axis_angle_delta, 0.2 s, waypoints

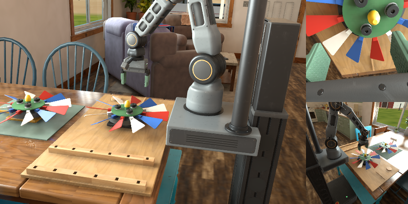R 366 -115 976, 1 0 -100, 100 -3 1, 94. Base. Camera 78 1111 1353, 15 -92 -35, -98 -18 4

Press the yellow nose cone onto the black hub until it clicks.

done
